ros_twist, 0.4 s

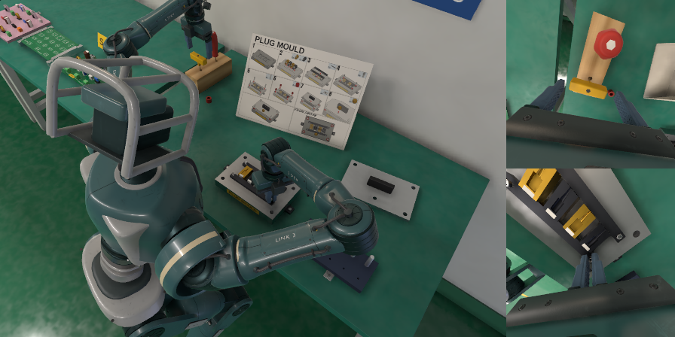R 345 -83 57, 0 -1 -100, 97 -24 0, 7. L 475 551 159, 3 1 -100, 28 -96 0, 92. Base. Camera -48 -517 944, 37 49 -79, 82 -57 2

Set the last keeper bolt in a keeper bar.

right_twist: {linear: {x: 0.000, y: 0.000, z: 0.005}, angular: {x: 0.00, y: 0.00, z: 0.00}}
right_gripper: {position: 0.000}
left_twist: {linear: {x: 0.000, y: 0.000, z: 0.000}, angular: {x: 0.00, y: 0.00, z: 0.00}}
left_gripper: {position: 0.092}
cmd_vel: {linear: {x: 0.000, y: 0.000}, angular: {z: 0.000}}
